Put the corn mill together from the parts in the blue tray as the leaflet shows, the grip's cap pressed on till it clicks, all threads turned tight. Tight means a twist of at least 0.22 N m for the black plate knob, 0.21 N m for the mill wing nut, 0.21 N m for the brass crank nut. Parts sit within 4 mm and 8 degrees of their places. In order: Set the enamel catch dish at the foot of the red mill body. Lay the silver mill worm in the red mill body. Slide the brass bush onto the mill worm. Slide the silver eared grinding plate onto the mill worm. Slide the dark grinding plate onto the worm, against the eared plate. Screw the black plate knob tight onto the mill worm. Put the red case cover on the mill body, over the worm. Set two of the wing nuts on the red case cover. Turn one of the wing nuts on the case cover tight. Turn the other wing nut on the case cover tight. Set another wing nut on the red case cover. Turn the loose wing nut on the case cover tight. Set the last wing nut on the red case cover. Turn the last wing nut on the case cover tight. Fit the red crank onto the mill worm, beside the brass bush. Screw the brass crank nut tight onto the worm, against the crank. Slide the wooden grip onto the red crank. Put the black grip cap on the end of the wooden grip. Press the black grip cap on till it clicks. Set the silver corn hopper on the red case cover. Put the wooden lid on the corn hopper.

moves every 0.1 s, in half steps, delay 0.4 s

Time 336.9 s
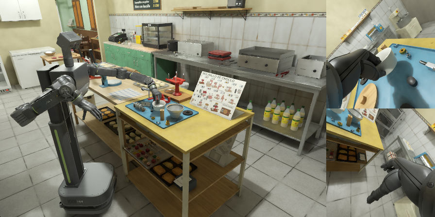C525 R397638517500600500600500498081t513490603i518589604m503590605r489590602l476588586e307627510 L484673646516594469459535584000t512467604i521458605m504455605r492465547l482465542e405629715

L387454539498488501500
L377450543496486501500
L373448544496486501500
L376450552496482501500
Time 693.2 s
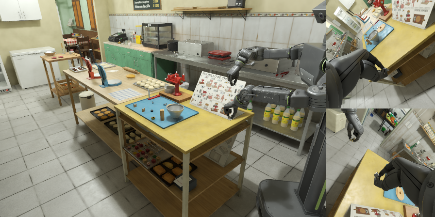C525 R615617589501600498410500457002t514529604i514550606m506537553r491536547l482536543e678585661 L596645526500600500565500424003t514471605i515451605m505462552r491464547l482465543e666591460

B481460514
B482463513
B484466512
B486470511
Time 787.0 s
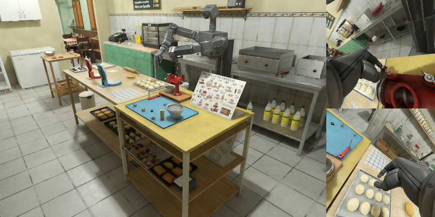C525 R489623788500600499412500453005t513527605i513552605m506537562r492534555l482533550e528552868 L528630742501600501478501402003t512472604i514451605m506462553r492464547l482465543e586573688

L502512501497500498500
L503514499
L503514499498500499500
L504514500
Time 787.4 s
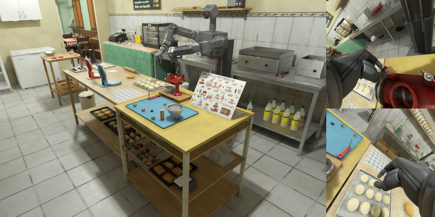C525 R489623788500600499412500453005t513527605i513552605m506537562r492534555l482533550e528552868 L528631742504600498478499403003t512472604i514451605m506462553r492464547l482465543e584573689

L503514502
L502512501
L502512501
L502512501
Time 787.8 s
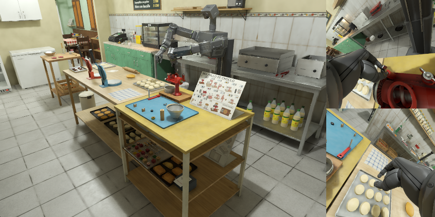C525 R489623788500600499412500453005t513527605i513552605m506537562r492534555l482533550e528552868 L528633741505600498478499403003t513472604i513450605m506462553r492464547l482465543e584574689

hold
hold
hold
L502498501
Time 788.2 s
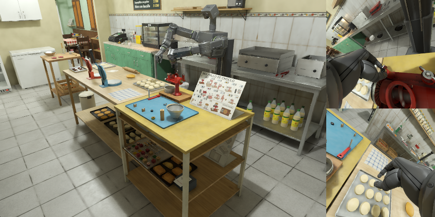C525 R489623788500600499412500453005t513527605i513552605m506537562r492534555l482533550e528552868 L528636742505600497477499403003t513472604i513450605m506462553r492464547l482465543e583576690

hold
hold
L502500501
L502498501
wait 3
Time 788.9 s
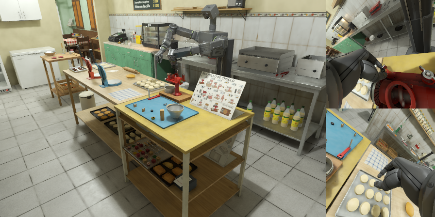C525 R489623788500600499412500453005t513527605i513552605m506537562r492534555l482533550e528552868 L528636742505600497478499403004t514472604i513450605m506462553r492464547l482465543e583576690

Lt502488496i502511496
Lt501496499i501504499
Lt500501500i500499500
Lt500501500
Lt500502500i500498500
Lt500502500i500498500
Lt500505500i500495500m500500501r500500501l500500501
Lt499510500i499490500m500501504r500501504l500500502
Li499490500m500502506r500501503l500501502
Lm499501506r500502505l501502504
Lt500503500m499500505r499500503l500501503
Lm500500504r499499503l500500503
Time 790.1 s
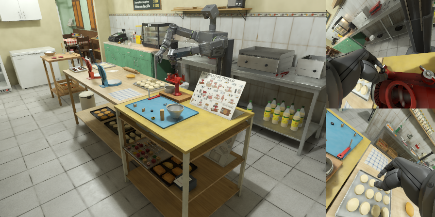C525 R489623788500600499412500453005t513527605i513552605m506537562r492534555l482533550e528552868 L528636742505600497478499403013t513478604i513443605m506462554r492464548l482465544e583576690

Lr500500502l500500502
Lm500500501
hold
L503502499r500501501l500500501
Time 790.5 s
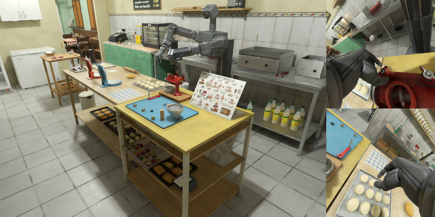C525 R489623788500600499412500453005t513527605i513552605m506537562r492534555l482533550e528552868 L528636742505600497478499403022t512484604i512436605m505463560r492465553l482467547e583576690

L504502498501500503500
L502502497502500504500
L503498495504500505500
L502496494
L503494492502500504500
L501492491501500506500
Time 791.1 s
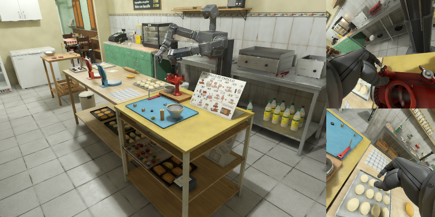C525 R489623788500600499412500453005t513527605i513552605m506537562r492534555l482533550e528552868 L528636741505600498478499403022t512485604i512436605m505464562r492466555l482467550e583576690

L503492492501498506500
L513494487502492504500
L523496482501482503500
L529498473500476500500
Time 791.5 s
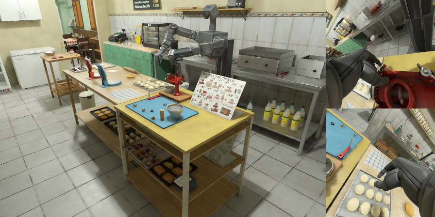C525 R489623788500600499412500453005t513527605i513552605m506537562r492534555l482533550e528552868 L528636740502600499478500403022t512485604i512436605m505464562r492466555l482467550e585576688

L523500467500474500500
L511500464500472500500
L498500466500472500500i501504500
L487500473500472500500i501507500
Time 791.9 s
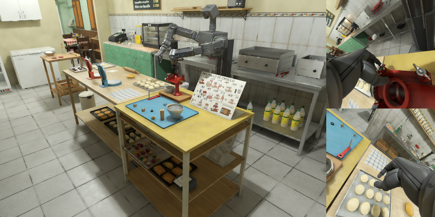C525 R489623788500600499412500453005t513527605i513552605m506537562r492534555l482533550e528552868 L530635738500600500483500401022t512485604i512436605m505464562r492466555l482467550e590576685

L477500483500472500500e497494501
L471500498500470500500i499509499
L469500511500470500500i499507499
L477502526500470500500
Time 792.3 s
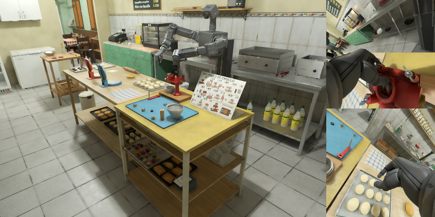C525 R489623788500600499412500453005t513527605i513552605m506537562r492534555l482533550e528552868 L531635733500600500497500400025t512485604i512431606m505464562r492466555l482467550e595576682

L489500536500472500500i499499500
L505498541499472502500i499496500
L520498539499472502500i499494500
L535498531500472500500i499493501
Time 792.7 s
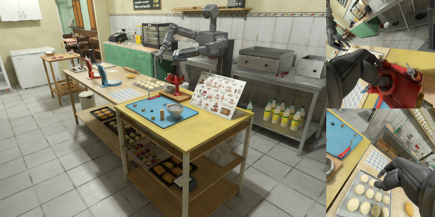C525 R489623787500600499412500453005t513527605i513552605m506537562r492534555l482533550e528552868 L528635731500600500514500401020t512485604i514441605m505464562r492466555l482467550e595575682

L542498519500472500500i499493501
L548500507500472500500e537484483
L546500494500472500500i501497500e542484482
L538500481500472500500e541486483
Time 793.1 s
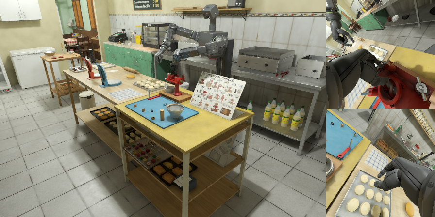C525 R489623788500600499412500453005t513527605i513552605m506537562r492534555l482533550e528552868 L527635737500600500530500405020t513485604i513442604m505464562r492466555l482467550e595574681

L527498472500472500500i502503500e540490485
L512498470500472500500i502506500
L498500470500472500500i501508500
L483500478500472500500i501510500
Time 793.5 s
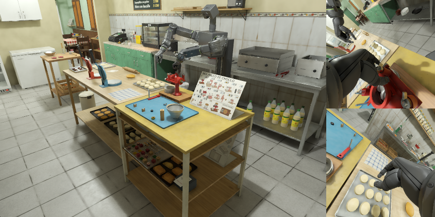C525 R489623788500600499412500453005t513527605i513552605m506537562r492534555l482533550e528552868 L533635739500600500545500411024t513485604i511432605m505464562r492466555l482467550e602571678

L472500485500472500500i499510499
L468500499500472500500
L466502512500472500500
L474502526500470500500i498498500
